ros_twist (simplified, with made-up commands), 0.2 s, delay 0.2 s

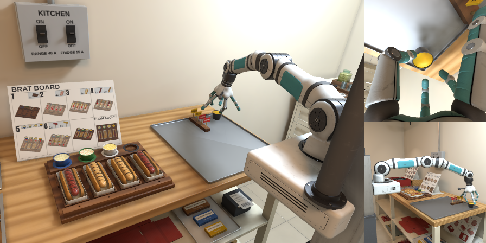R 819 -243 78, 23 0 -97, 94 -27 22, 68, tips 0 -42 147, 113 -37 129, 25 34 147, -25 34 147, -112 -37 129. Base. Camera -286 757 688, 74 -51 -44, -53 -84 9

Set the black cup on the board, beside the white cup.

twist: {linear: {x: 0.000, y: 0.001, z: -0.062}, angular: {x: 0.00, y: 0.00, z: 0.00}}
gripper: {position: 0.068}
thumb: {thumb_x: 0.000, thumb_y: 0.000, thumb_z: 0.000}
index: {index_x: 0.000, index_y: 0.000, index_z: 0.000}
middle: {middle_x: 0.000, middle_y: 0.000, middle_z: 0.000}
ring: {ring_x: 0.000, ring_y: 0.000, ring_z: 0.000}
little: {little_x: 0.000, little_y: 0.000, little_z: 0.000}
cmd_vel: {linear: {x: 0.000, y: 0.000}, angular: {z: 0.00}}
